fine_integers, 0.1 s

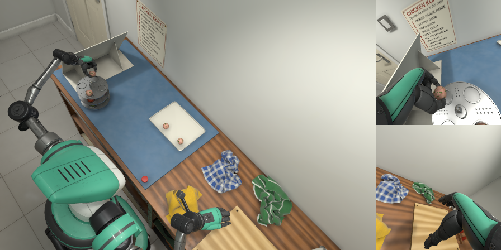R 378 -387 304, 21 -11 -97, 88 -41 24, 96, tips 15 -12 123, 21 106 124, 4 106 125, -13 107 122, -28 104 102. L 430 633 195, 9 -21 -97, -94 -34 -1, 19, tips 14 -22 124, 14 -68 126, 7 -45 63, -10 -42 56, -22 -41 51. Base. Camera 67 -382 1354, 42 31 -85, 74 -66 13
37825,-38721,30396,24711,15759,1822,9600,1496,-1198,12308,2111,10565,12424,396,10619,12530,-1253,10669,12163,-2814,10436,10223,43021,63256,19549,24640,-17256,2894,1929,1437,-2233,12428,1450,-6838,12562,673,-4485,6254,-1036,-4216,5600,-2161,-4128,5133,0,0,0

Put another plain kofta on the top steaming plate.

37816,-38734,30393,24711,15760,1823,9600,1493,-1193,12310,2112,10562,12425,393,10616,12531,-1256,10666,12164,-2816,10434,10224,43142,63170,18715,24642,-17251,2892,396,1437,-3233,12228,1650,-5738,12262,674,-4493,6254,-1059,-4242,5557,-2115,-4126,5137,-14,15,1
